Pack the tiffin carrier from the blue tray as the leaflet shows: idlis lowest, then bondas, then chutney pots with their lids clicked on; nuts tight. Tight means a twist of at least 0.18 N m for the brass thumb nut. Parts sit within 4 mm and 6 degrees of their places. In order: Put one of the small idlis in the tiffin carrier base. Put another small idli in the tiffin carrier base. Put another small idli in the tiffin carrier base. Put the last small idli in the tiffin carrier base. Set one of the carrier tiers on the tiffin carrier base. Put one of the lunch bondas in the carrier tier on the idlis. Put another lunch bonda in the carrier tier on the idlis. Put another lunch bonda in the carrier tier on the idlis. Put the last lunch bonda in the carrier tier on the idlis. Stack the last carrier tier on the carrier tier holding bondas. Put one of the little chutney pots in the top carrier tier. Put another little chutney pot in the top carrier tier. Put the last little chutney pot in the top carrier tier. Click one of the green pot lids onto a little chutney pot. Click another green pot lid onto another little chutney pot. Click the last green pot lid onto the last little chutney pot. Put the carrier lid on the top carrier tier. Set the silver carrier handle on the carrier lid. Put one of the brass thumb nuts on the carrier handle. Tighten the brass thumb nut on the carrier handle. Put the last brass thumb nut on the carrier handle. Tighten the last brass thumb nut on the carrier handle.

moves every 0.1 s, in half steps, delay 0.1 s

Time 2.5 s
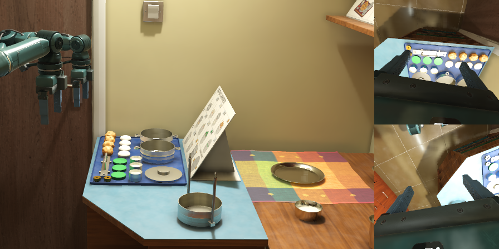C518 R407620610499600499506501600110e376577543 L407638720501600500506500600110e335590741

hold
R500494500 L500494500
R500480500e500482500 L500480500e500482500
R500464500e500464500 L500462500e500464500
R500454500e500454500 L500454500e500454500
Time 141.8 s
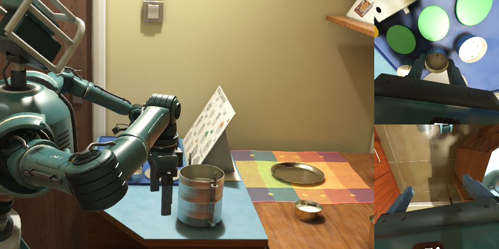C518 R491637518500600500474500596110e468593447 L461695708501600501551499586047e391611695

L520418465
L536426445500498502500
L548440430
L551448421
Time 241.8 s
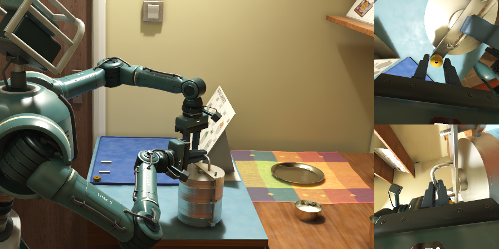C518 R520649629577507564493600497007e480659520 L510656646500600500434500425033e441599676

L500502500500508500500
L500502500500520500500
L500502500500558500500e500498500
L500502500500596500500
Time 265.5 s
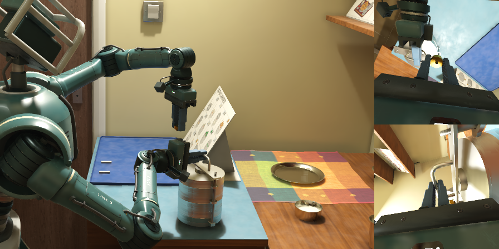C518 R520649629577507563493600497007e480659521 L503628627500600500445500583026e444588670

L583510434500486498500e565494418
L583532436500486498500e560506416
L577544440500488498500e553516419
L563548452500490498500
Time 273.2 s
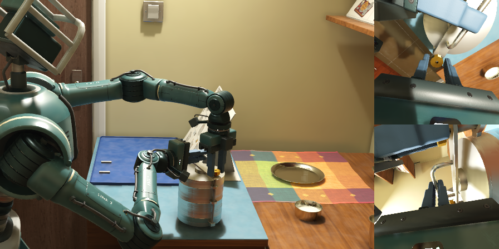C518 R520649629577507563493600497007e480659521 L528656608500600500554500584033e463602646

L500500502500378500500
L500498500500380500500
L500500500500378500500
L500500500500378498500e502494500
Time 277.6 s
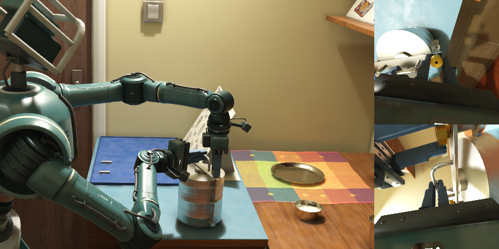C518 R520649629577507563493600497007e480659520 L528656609500600500487500401026e463604646

hold
hold
hold
L500500500500450500510
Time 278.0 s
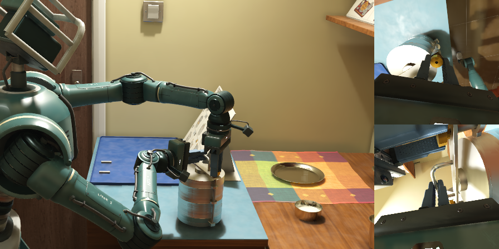C518 R520649629577507563493600497007e480659520 L528656609500600500466500406026e463604646

L500500500500400500507
L500502500500380500500e498496500
L500502500500378500500
L500500500500378498500
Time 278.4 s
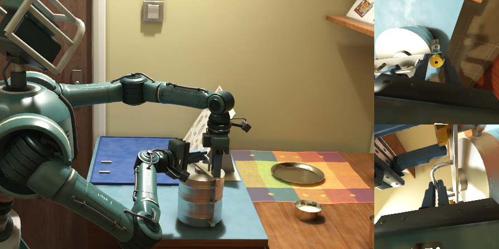C518 R520649629577507563493600497007e480659521 L528656609500600500533500406033e463604646

L500500500500380498500e502494500
L500500500500380500500
L500498500500378500500
L500500500500378500500e498494500
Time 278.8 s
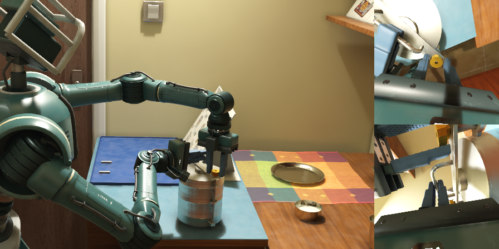C518 R520649629577507563493600497007e480659521 L528656608500600500594500466033e463604646

L500500502500378500500
L500498500500378500500
L500500500500378500500
L500502500500378500500e498492500
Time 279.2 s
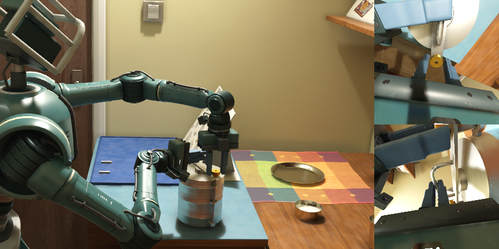C518 R520649629577507563493600497007e480659521 L529656608500600500585500552033e463603646

L500500500500378500500
L500498500500378500500
L500500500500378500500
L500502500500378500500e498494500
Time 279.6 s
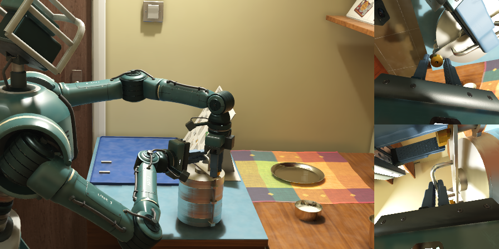C518 R520649629577507563493600497007e480659520 L528656608500600500512500599033e463602645

L500500500500380498500
L500498500500378498500
L500500500500378500500e500494498
L500502500500378500500
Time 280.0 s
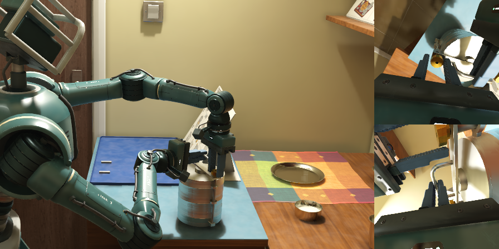C518 R520649629577507563493600497007e480659520 L528656608501600500430501572033e463601645

L500500500500378500500
L500500500500378500500e496492500
L500500500500378500500
L500498500500378498500
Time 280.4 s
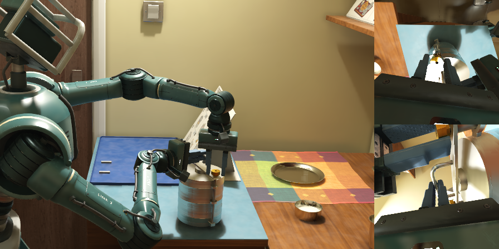C518 R520649629577507563493600497007e480659521 L529656608500600500400500491033e463599645

L500500500500386500500e498494500
L500500500500428500500
hold
hold
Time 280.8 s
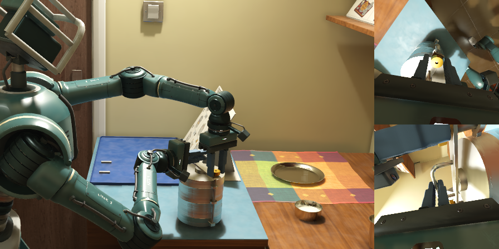C518 R520649629577507563493600497007e480659520 L529656608500600500427500432033e463599645

L500500502500500500500
hold
L500500500500502500488
L500500500500508500500
L500500500500520500500
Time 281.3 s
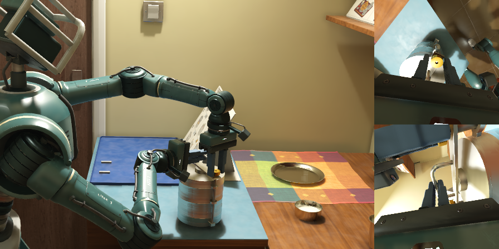C518 R520649629577507563493600497007e480659520 L528656608500600500425500433025e463599645

L500500500500558500500
L500500500500596500500e498502502
L500500500500616500494
L500500500500620500500
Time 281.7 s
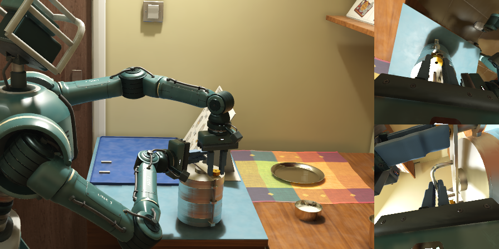C518 R520649629577507563493600497007e480659520 L528656608500600500401500488025e463600645

L500500500500620500500e500506502
L500500500500620500500
L500500500500620500500
L500500500500620502500e498504500
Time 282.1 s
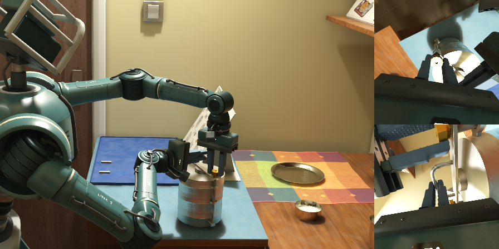C518 R520649629577507563493600497007e480659520 L528656608501600500427501569025e463601646

L500500500500620502500
L500500500500620500500
L500500500500620500500e500500500
L500500500500620500500
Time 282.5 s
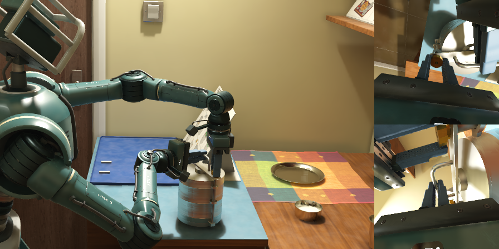C518 R520649629577507563493600497007e480659520 L528656609500600500507500600025e463602646

L500500500500622500500
L500500500500620500500e498502502
L500500500500620500500
L500500500500620500500
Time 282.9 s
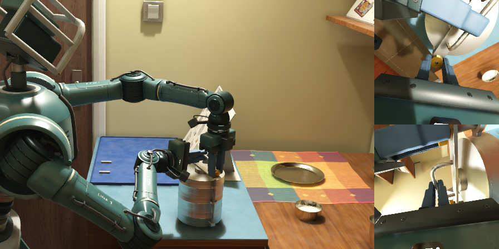C518 R520649629577507563493600497007e480659520 L528656609500600500582500558025e463603646

L500500500500620500500e504504498
L500500498500620500500
L500500498500622500500
L500500498500622500500e502500498
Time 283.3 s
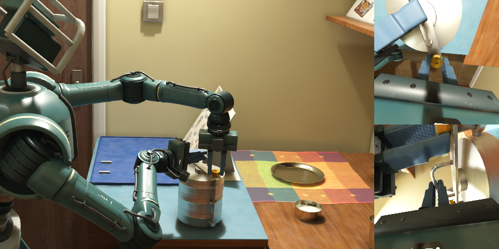C518 R520649629577507563493600497007e480659520 L528656609500600500596499474025e463604646

L500500500500620500500
L500500500500620500500
L500500500500622500500e504502498
L500500500500620500500
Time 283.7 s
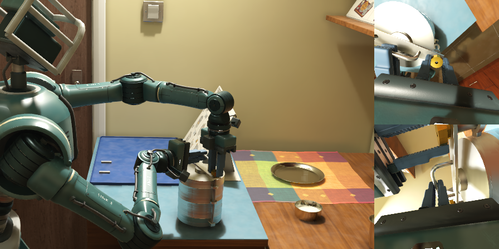C518 R520649629577507563493600497007e480659520 L528656609500600499541499409025e463604646

L500502500500620500500
L500500500500612500500e500502500
L500500500500572500500
L500500500500528500500
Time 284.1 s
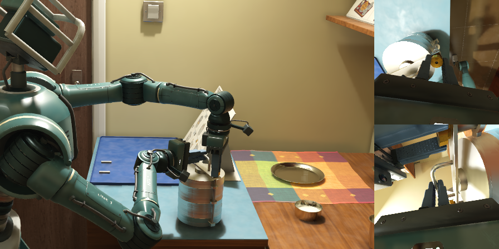C518 R520649629577507563493600497007e480659520 L528656609500600499468500405025e463605646

hold
hold
L500500500500450500510
L500500500500400500508e502494498
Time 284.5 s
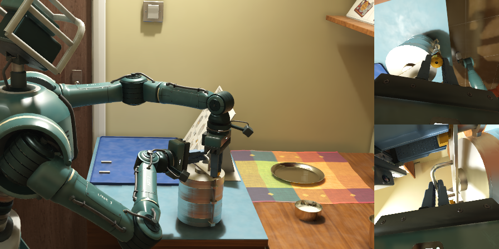C518 R520649629577507563493600497007e480659520 L528656609500600499479499402026e463605646

L500500500500378500500
L500500500500378500500
L500502500500378500500e500498500
L500500500500380500500
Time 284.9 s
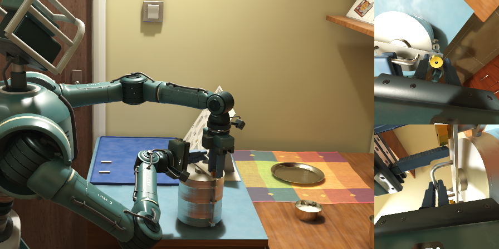C518 R520649629577507563493600497007e480659520 L529657608500600499563499422033e463604646

L500498500500380500500
L500500500500378500500e498494500
L500502500500378500500
L500500500500378500500
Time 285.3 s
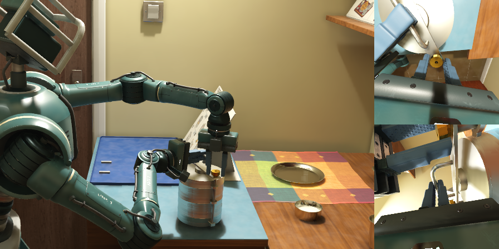C518 R520649629577507563493600497007e480659521 L529656608501600500600499500033e463603646

L500500500500378500500e498494500
L500500500500378500500
L500498500500378500500
L500500500500378500500e500494498
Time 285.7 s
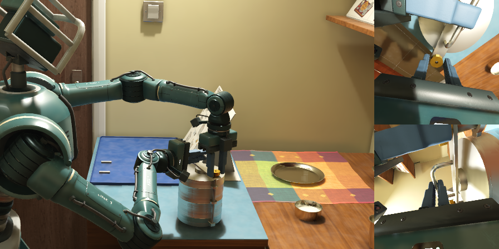C518 R520649629577507563493600497007e480659521 L529656608501600500563500578033e463603646

L500500500500378500500
L500500500500378500500
L498500500500380500500
L500500500500378500500e500492498
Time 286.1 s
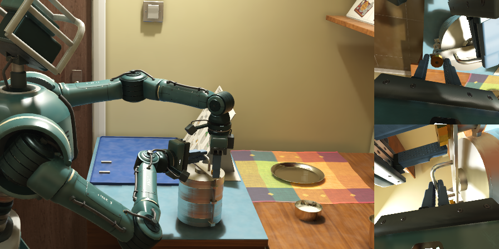C518 R520649629577507563493600497007e480659521 L528656608500600500479500598033e463602645

L500500500500378498500
L500500500500378498500
L500500502500378500500e498496500
L500500502500380500500
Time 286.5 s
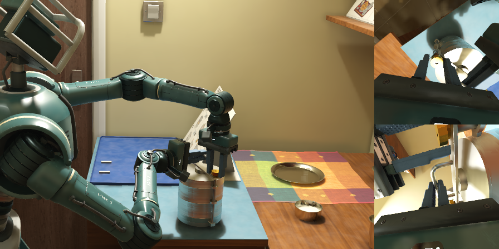C518 R520649629577507563493600497007e480659520 L528657609500600500410500544033e463601645

L500500500500378500500e496490500
L500500500500378498500
L500500500500378498500
L500500500500386500500e500496498
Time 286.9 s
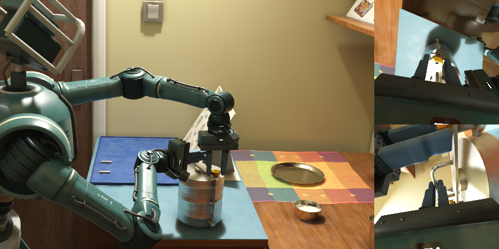C518 R520649629577507563493600497007e480659520 L528656609501600500409501457033e463600645

L500500500500428500500
L500498500500474500500
L500500500
hold
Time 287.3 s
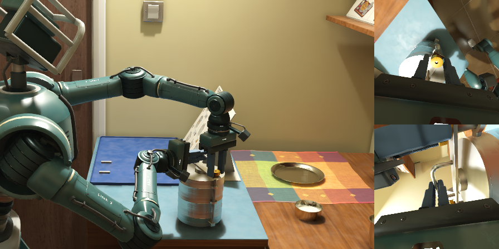C518 R520649629577507563493600497007e480659521 L528656609500600500428500431033e463599645

L500500500500502500488
L500500500500508500500
L500500500500520500500
L500500500500558500500
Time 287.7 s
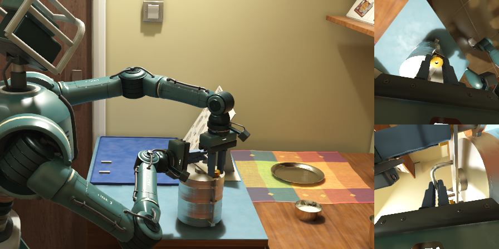C518 R520649629577507563493600497007e480659520 L528656608500600500423500436026e463599645

L500500500500596500500e498500502
L500500500500616500494
L500500500500620500500
L500500500500620500500
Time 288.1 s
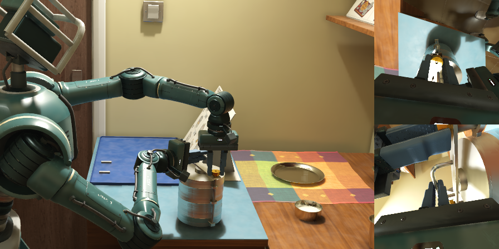C518 R520649629577507563493600497007e480659520 L528656608500600500400500509026e463600645

L500500500500620500500e502502500
L500500500500622500500
L500500500500622502500
L500500500500620502500e503504496
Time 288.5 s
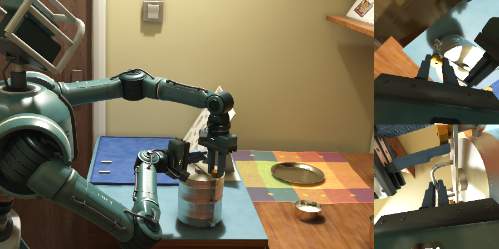C518 R520649629577507563493600497007e480659520 L528656609501600500444500583026e463602646

L500500500500622500500
L500500500500620500500
L500500500500620500500e502502500
L500500500500622500500
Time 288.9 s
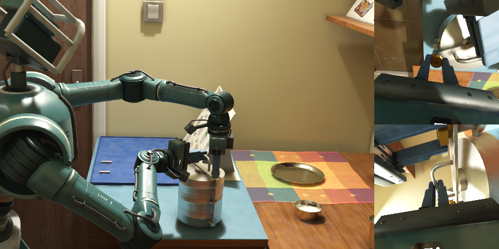C518 R520649629577507563493600497007e480659520 L528656609500600500528500596026e463602646

L500500500500620500500
L500500500500620500500e504504498
L500500500500620500500
L500500500500620500500
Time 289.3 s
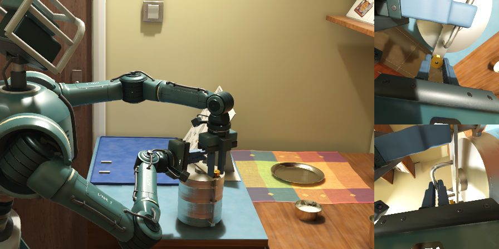C518 R520649629577507563493600497007e480659520 L528657609501600499592500539026e463603646

L500500500500620500500e500500500
L500500500500622500500
L500502500500622500500
L500502500500622500500e502500498
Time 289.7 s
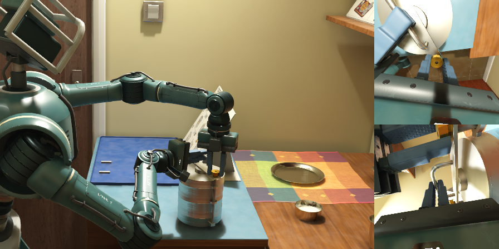C518 R520649629577507563493600497007e480659520 L528657609500600499588499453026e463604646

L500502500502620500500
L500502500502620500500
L500502500500620500500
L500502500500620502500e498500500
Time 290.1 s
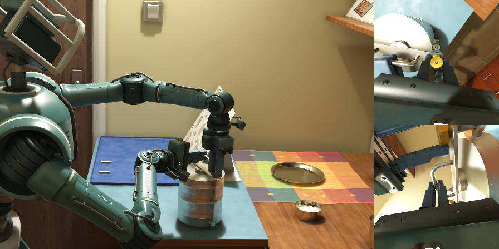C518 R520649629577507563493600497007e480659521 L528657609501600500520500402025e463605646

L500502500500614502500
L500500500500572500500
hold
L500500500500504500500
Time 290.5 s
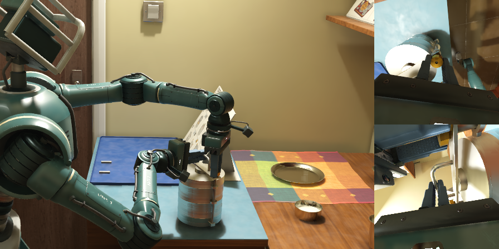C518 R520649629577507563493600497007e480659520 L528657609500600500466500406025e463605646

hold
hold
L500500500500450500510
L500500500500400500508e498494500
L500500500500380500500
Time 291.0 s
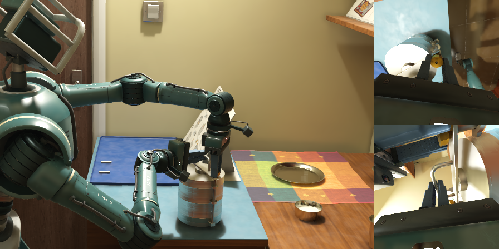C518 R520649629577507563493600497007e480659520 L528657609500600500490500401032e463605646

L502500500500380500500
L500500500500378500500
L500500500500378498500e500496502
L500500500500378498500
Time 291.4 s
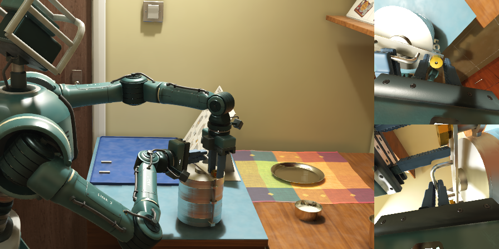C518 R520649629577507563493600497007e480659520 L528657608500600500571500429033e463604646

L500500500500378500500e498492500
L500500500500378500500
L500498500500380500500
L500500500500380500500e498496500
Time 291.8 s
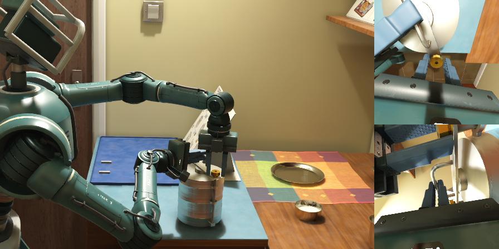C518 R520649629577507563493600497007e480659521 L529657608501600500599499511033e463604646

L500502500500378500500
L500500500500378500500
L500500500500378500500e500494498
L500500500500378500500
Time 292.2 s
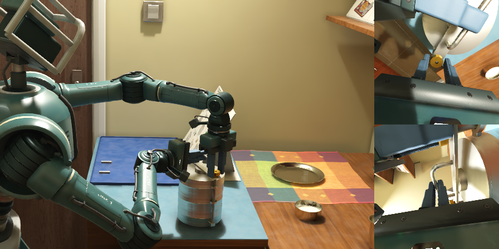C518 R520649629577507563493600497007e480659520 L528657608500600500554500584033e463603646

L500500500500378500500
L500500500500380500500e498496500
L500500500500380498500
L500500500500378498500e498492502
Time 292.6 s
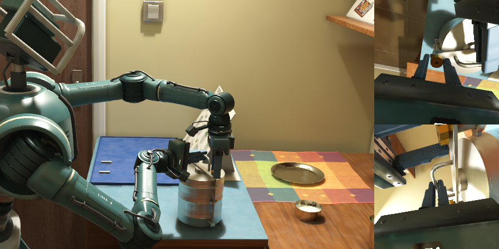C518 R520649629577507563493600497007e480659520 L529657608500600500468500595033e463602645

L500500500500378500500
L500498500500378500500
L500500500500378500500e496492500
L500500502500378500500
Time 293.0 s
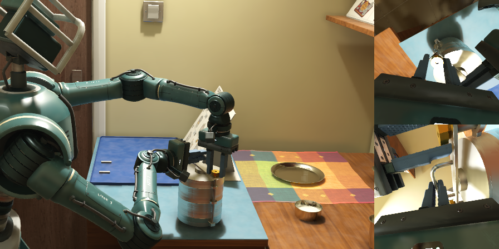C518 R520649629577507563493600497007e480659520 L528657608500600500406500534033e463601645

L500500500500380498500
L500500498500378498500e496490502
L500500500500386500500
L500500500500428500500
